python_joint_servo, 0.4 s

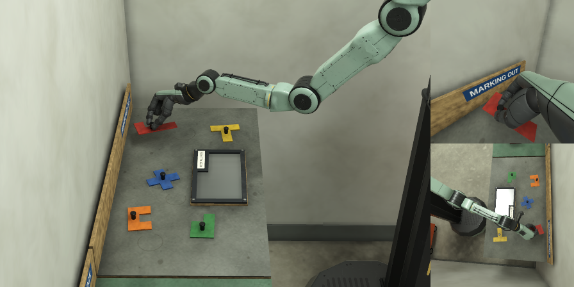R joints 22 32 60 8 -42 42, 822 -233 82, 49 36 -79, 58 -82 -1, 4, tips 20 41 149, 22 73 150, 8 54 76, -14 51 68. Torso joints 739. Camera 586 1726 1344, 1 -82 -57, -100 -1 0
arm.servo_j([0.388, 0.558, 1.048, 0.135, -0.735, 0.734])
arm.gripper.move(0.004)
arm.move_thumb(0.020, 0.041, 0.149)
arm.move_index(0.022, 0.073, 0.150)
arm.move_middle(0.008, 0.054, 0.076)
arm.move_ring(-0.014, 0.051, 0.068)
torso.move(0.739)

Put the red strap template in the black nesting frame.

arm.servo_j([0.200, 0.513, 1.129, -0.338, -0.829, 1.351])
arm.gripper.move(0.000)
arm.move_thumb(0.020, 0.049, 0.146)
arm.move_index(0.023, 0.064, 0.147)
arm.move_middle(0.008, 0.053, 0.076)
